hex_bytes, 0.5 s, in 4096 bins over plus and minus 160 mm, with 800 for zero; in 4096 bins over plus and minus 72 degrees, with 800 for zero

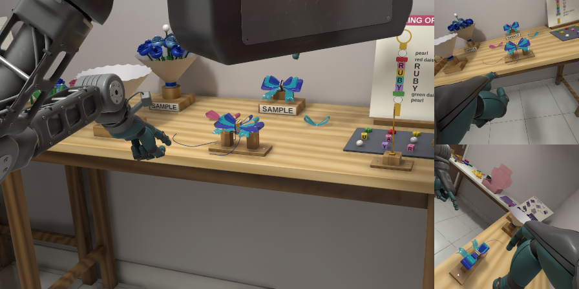R 134 308 1466, -14 99 4, -96 -14 23, 39, tips 15 9 125, 15 84 125, 7 43 74, -10 40 66. L -152 481 1179, 27 96 -11, -13 -8 -99, 0, tips 30 -84 87, 29 -147 91, 5 -41 64, -10 -38 59. Base. Camera 1348, -2 34 94, 100 6 0

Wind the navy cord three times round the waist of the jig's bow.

done
